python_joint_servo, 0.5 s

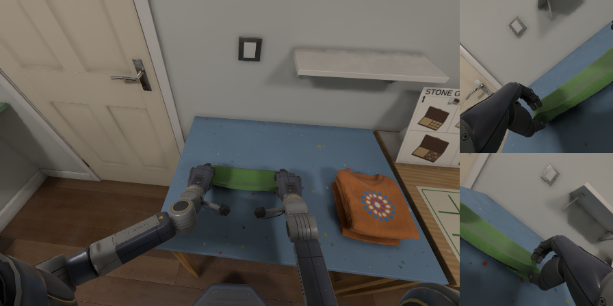R joints 21 -14 -24 103 -16 -23 11, 493 -161 835, 50 -1 -87, 87 -2 50, 22, tips 15 28 124, 23 65 125, 6 66 125, -10 40 66, -22 39 60. L joints 64 35 -118 99 -34 -48 79, 507 91 836, 49 -6 -87, -86 11 -49, 23, tips 15 -28 124, 24 -65 125, 6 -66 126, -10 -41 66, -22 -39 60. Torso joints 604. Base. Camera 109 3 1461, 64 2 -77, 4 -100 0
right.servo_j([0.358, -0.253, -0.422, 1.802, -0.272, -0.407, 0.184])
right.gripper.move(0.022)
right.move_thumb(0.015, 0.028, 0.124)
right.move_index(0.023, 0.065, 0.125)
right.move_middle(0.006, 0.066, 0.125)
right.move_ring(-0.010, 0.040, 0.066)
right.move_little(-0.022, 0.039, 0.060)
left.servo_j([1.117, 0.619, -2.064, 1.734, -0.602, -0.836, 1.382])
left.gripper.move(0.023)
left.move_thumb(0.015, -0.028, 0.124)
left.move_index(0.024, -0.065, 0.125)
left.move_middle(0.006, -0.066, 0.126)
left.move_ring(-0.010, -0.041, 0.066)
left.move_little(-0.022, -0.039, 0.060)
torso.move(0.604)
base.move(0.000, 0.000, 0.000)

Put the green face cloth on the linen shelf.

right.servo_j([0.273, -0.250, -0.262, 1.820, -0.068, -0.413, 0.004])
right.move_middle(0.006, 0.065, 0.125)
left.servo_j([1.216, 0.717, -2.118, 1.756, -0.576, -0.762, 1.427])
left.move_middle(0.006, -0.066, 0.125)
left.move_ring(-0.010, -0.040, 0.065)
left.move_little(-0.021, -0.039, 0.059)
